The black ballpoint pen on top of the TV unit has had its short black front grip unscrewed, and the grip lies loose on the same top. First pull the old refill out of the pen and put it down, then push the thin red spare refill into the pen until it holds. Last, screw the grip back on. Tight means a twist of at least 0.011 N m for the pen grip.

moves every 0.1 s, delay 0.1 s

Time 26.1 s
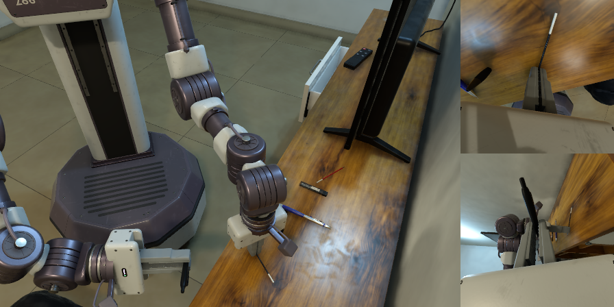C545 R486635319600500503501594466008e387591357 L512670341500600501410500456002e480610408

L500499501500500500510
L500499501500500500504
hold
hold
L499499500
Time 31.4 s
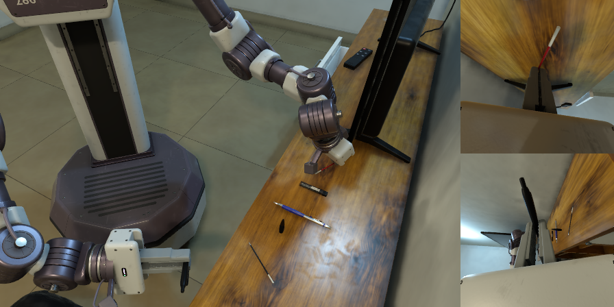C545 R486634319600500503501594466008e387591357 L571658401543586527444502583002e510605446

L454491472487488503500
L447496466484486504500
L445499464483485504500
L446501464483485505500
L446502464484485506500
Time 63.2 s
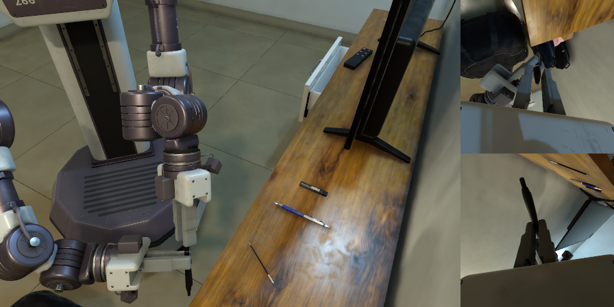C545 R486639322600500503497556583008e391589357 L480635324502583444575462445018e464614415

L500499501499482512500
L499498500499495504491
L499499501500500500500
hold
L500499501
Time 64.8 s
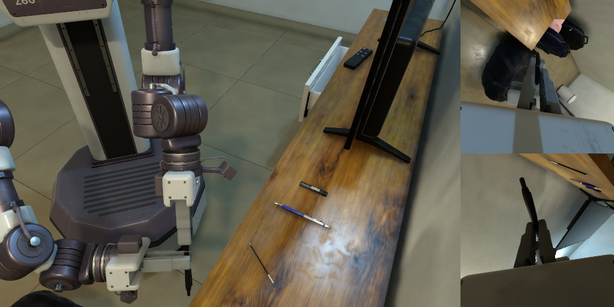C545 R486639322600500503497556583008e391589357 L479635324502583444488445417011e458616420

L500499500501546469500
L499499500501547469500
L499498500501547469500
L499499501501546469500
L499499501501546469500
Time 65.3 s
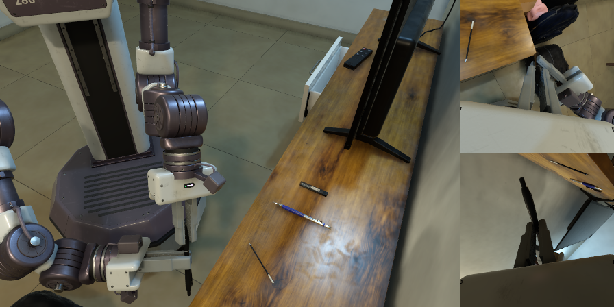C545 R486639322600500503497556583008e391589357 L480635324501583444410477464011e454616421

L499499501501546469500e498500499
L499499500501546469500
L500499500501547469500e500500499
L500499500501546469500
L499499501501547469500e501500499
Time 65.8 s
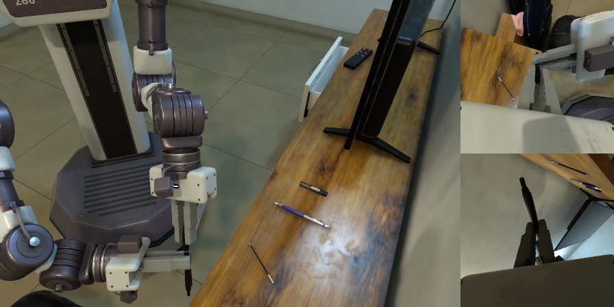C545 R486639322600500503497556583008e391589357 L480635324502583444416531545011e453616421

L499499501501546469500
L499499500501546469500e500500499
L500499501501546469500e500500499
L500499501501546470500e499499498
L499499501501546469500
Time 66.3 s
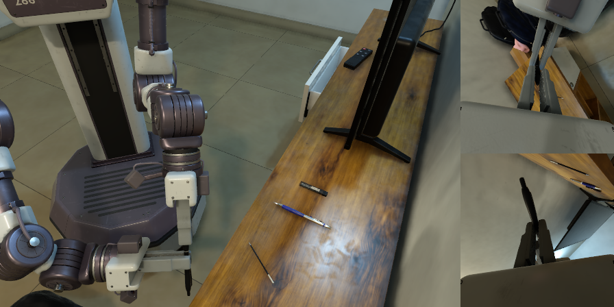C545 R486639322600500503497556583008e391589357 L480635324502583444514555582011e453616421

L499499500501546469500e500500499
L500499501501547469500
L500499500501537476500e499499498
L499499500500518488500
L499499501500505496500
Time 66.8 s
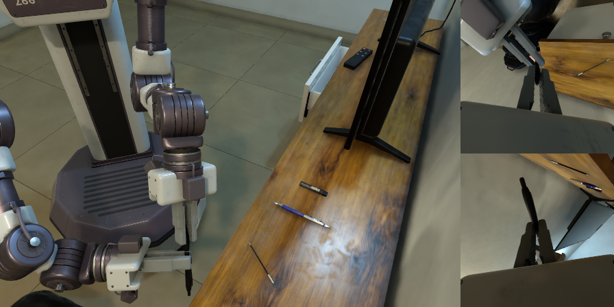C545 R486639321600500503498556583008e391589357 L480635324501583445585528544011e453616421

hold
hold
L499499500500500500515
hold
hold
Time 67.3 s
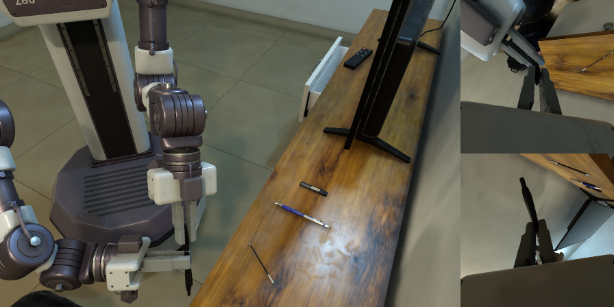C545 R486639322600500503497556583008e391589357 L479635324502583445586527543012e454616422

hold
hold
hold
L500499501
L500498502
L500495503
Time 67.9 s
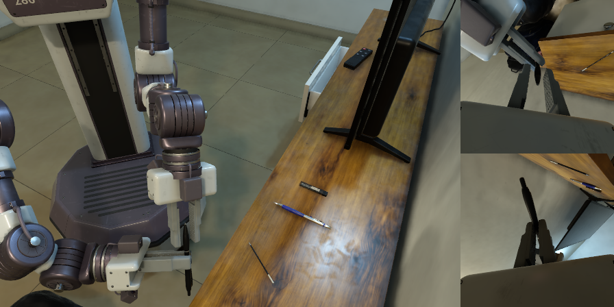C545 R486639322600500503497556583008e391589357 L479635324502583445586527543026e453616422

L499488508
L499481512500499501500
R499498501498500500500 L499479513500495504500
R499498501496500500500 L500481510501489507500
R499497501488500500500 L500487503502481512500
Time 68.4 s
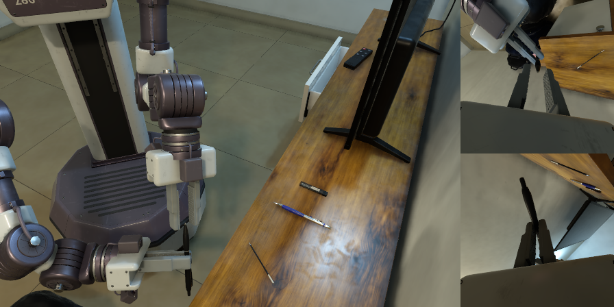C545 R486639322600500503497558582008e391589357 L479627329501583445583530547026e454616422

R499496500479500499500 L500492497502475516500
R499495500472500498500 L500496494502472518500
R499495500467500498500 L500497494503471518500
R500495500465500499500 L500497493502470518500
R499494499465500499500 L500498494502470517500
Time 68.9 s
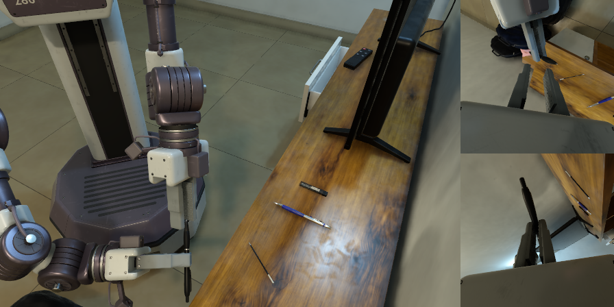C545 R486637321600500503498588548008e387592358 L480624327501586449540546579026e462615418

R499494500465500498500 L500498494503469517500
R499495499465501498500 L500498493503469517500
R500495499467500498500 L500499493502469517500
R500495499469500499500 L500500494502469516500
R500495500476500499500 L499500494502469516500
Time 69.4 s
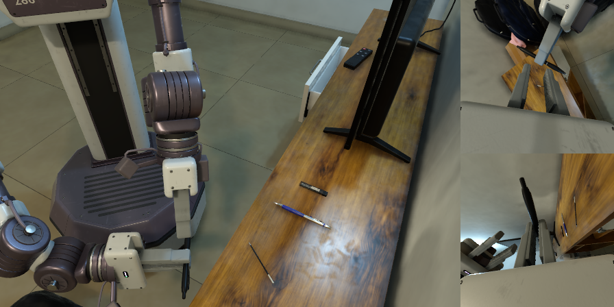C545 R486635320600500503501599486008e381595358 L480624323502589454476545586026e469613412

R499497501484500499500 L500500493502469516500
R499498501492500500500 L500501493503469515500
L500501494503468514500
L500502494503468514500
L500503494502468514500
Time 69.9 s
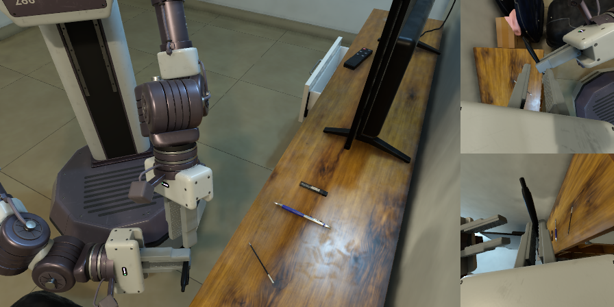C545 R486635320600501503501594466008e378595358 L480625319502592460423526558026e474610406

L500502493502468513500
L500503494502469512500
L500505493502471511500e504492487
L499509493502476510500e499494489
L500514492501485506500
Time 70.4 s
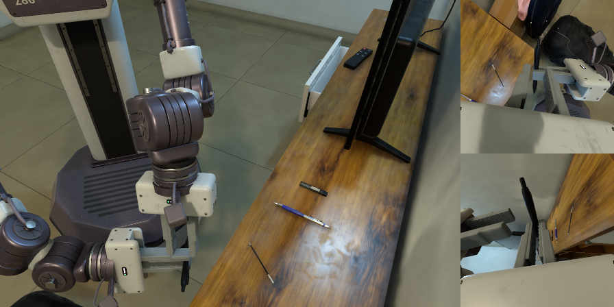C545 R486635320600500503501594466008e378596358 L480628315501594465400503503026e477605399

L499519493501493503500
L499519494
L499516495500500500481
L500510497
L500504499
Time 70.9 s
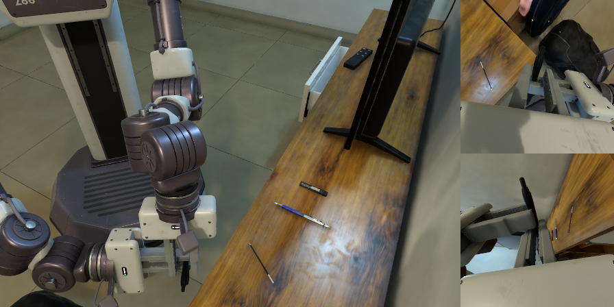C545 R486635320600500503501594467008e378596358 L480637312500594467400500497021e471606398

hold
hold
hold
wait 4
R500498501499500500522
hold
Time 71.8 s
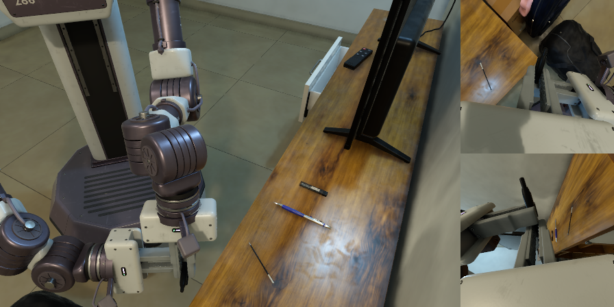C545 R486635320600500503501594466008e378596358 L480637311501594466400500497011e470606398

hold
hold
hold
hold
R499499501
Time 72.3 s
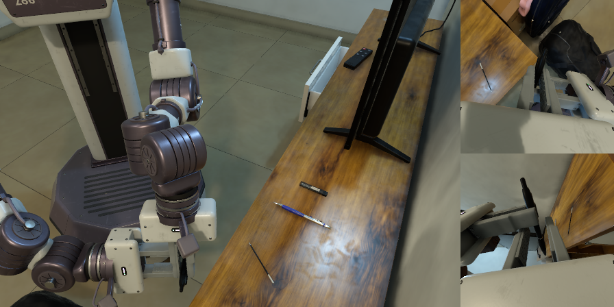C545 R486634320600500503501594466030e378596358 L480637311501594466400500497011e470606398

R496499501
R488499501
R476499500
R471499500
R474499500
R483499501 L504500504500498500500
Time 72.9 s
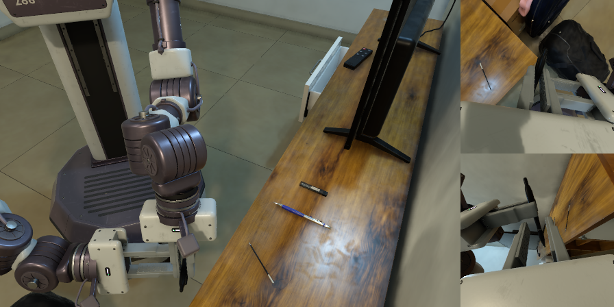C545 R478635319600501503500594466030e369598359 L480637311501594466400500498011e470606398

L511502510501495501500
L521506518503492503500
L534509528504487504500
L542511535505483505500
L546512539506481505500
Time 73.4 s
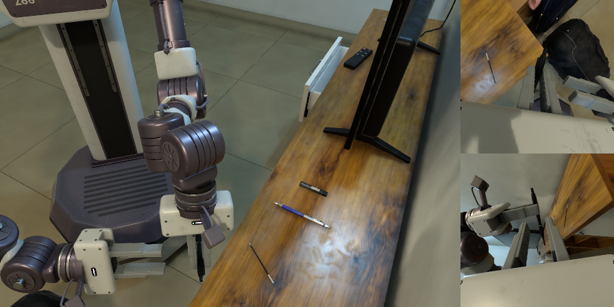C545 R473635319600500503501594466030e365599360 L488640318501595470401497486011e474608402

L544512537506482505500
L544512537505482504500
L543512536504482503500
L544512536504482502500
L546512537504481501500
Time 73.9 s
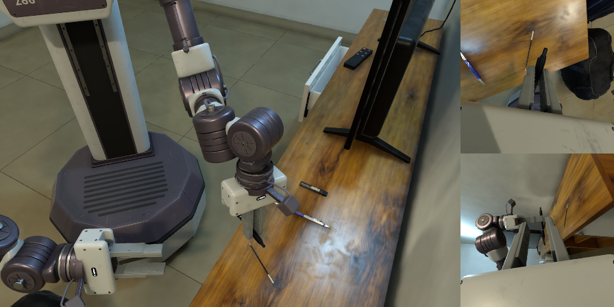C545 R473635319600500503501594466030e365599360 L513647337501598479412491453011e484610412

L547512538504481501500e520498512
L545511537505481501500
L544512537507482502500
L541512536508483503500
L539513535508483503500
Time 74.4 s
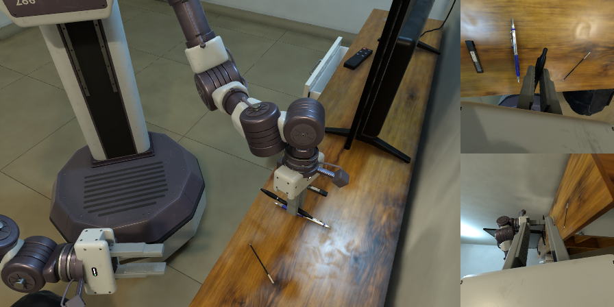C545 R474635319600501503501594466030e365599360 L537654357504599489434494426011e494609418

L532516529507486503500
L521522520505490502500
L509523510
L502521503501499499500
L499515500
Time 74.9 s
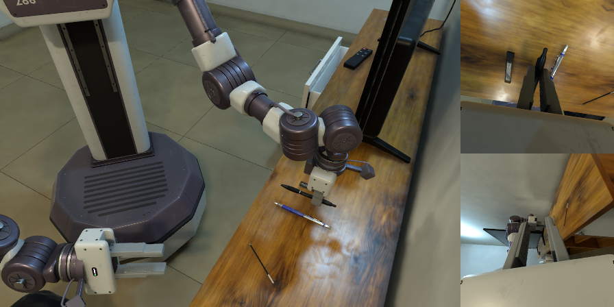C545 R474635319600501503500594466030e365599360 L552665370500600500451499413011e497606413

L499509500
L499503500500500500500
hold
hold
hold
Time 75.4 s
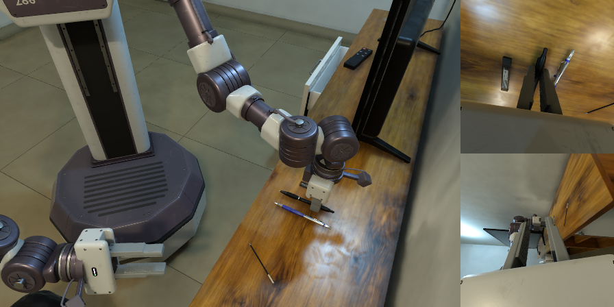C545 R474635319600501503501594466030e365599360 L552669369500600500451500413011e496606412

hold
hold
R499499500
hold
R499499500
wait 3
L500501500
L499503500
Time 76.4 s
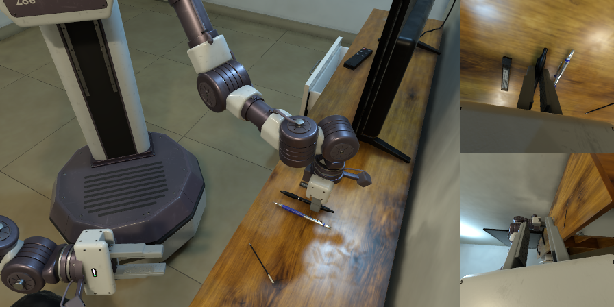C545 R474635319600500503501594466030e365599359 L552669369500600500451500413011e496606412

L499503500
L500503501
hold
L499499500
hold
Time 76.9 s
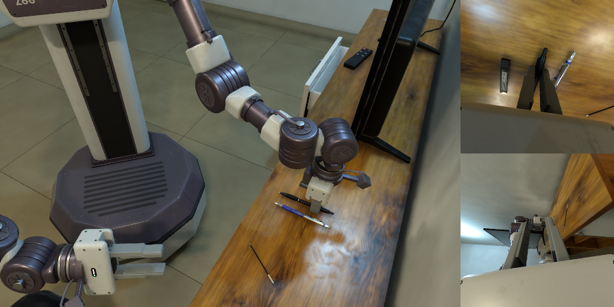C545 R473635319600500503501594466030e365599359 L552671369500600500451500413011e495606411

L499499501
hold
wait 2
L499499500500500500510
L499499500500500500509
L499498501
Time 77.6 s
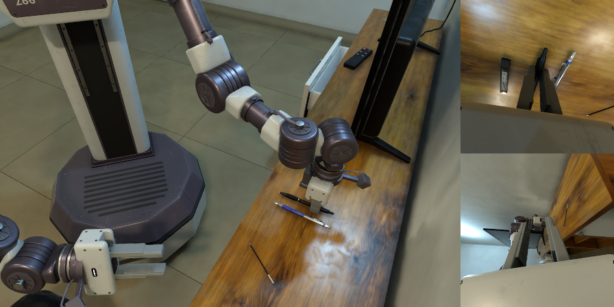C545 R474635319600500503501594466030e365599359 L552671369500600500451500413013e495606411

L499499501
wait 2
L500499501
hold
L500497501
L500492501
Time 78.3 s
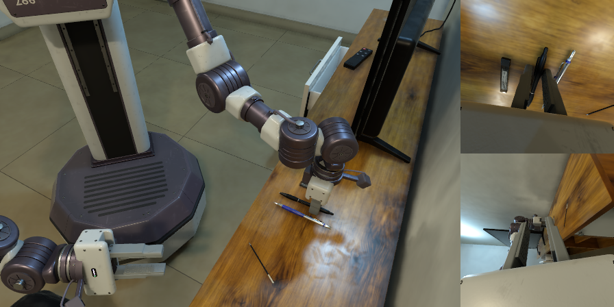C545 R473635319600501503500594466030e365599359 L552670369500600500451500413020e495606411

L500486500500500499525
L499479501498500498500
L498472501496500495500
L497468503493500492500
L496469503492500490500
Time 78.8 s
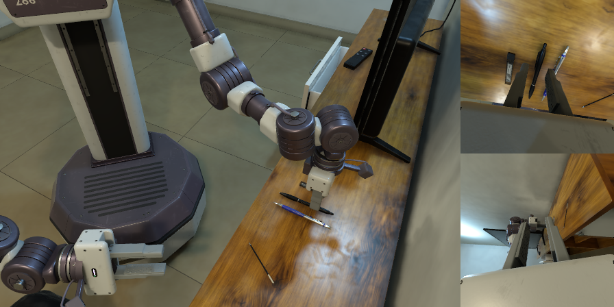C545 R474635319600500503501594466030e365599359 L552662370504600497452499413036e497607417

L496476502493500492500
L497485501495500495500
L498492501497500497500
L499497501
hold
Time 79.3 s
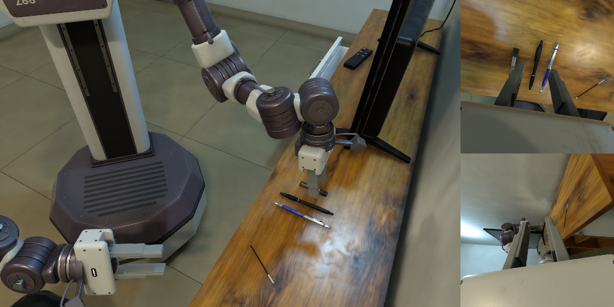C545 R473635319600500503501594466030e365599359 L550652371516598487451496413045e497611428

hold
hold
hold
hold
hold
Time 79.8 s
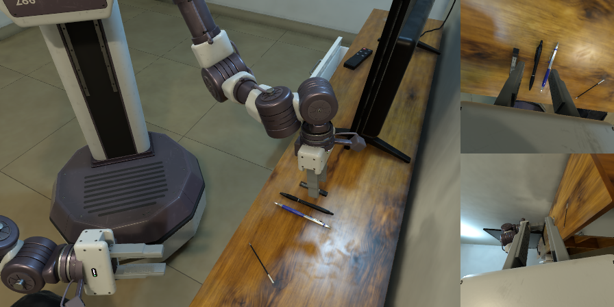C545 R474635319600500503501594466030e365599359 L550652371516598487451496413045e497611429

hold
hold
hold
hold
hold
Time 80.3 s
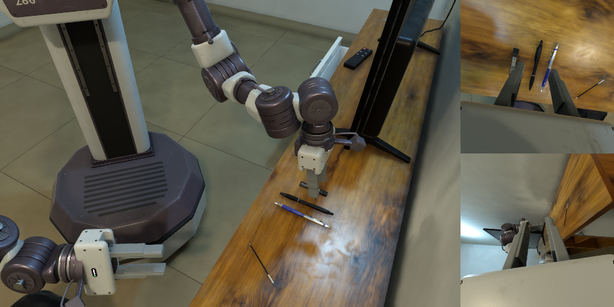C545 R474635319600500503501594466030e365599359 L550652371516598487451496413045e497611429

done
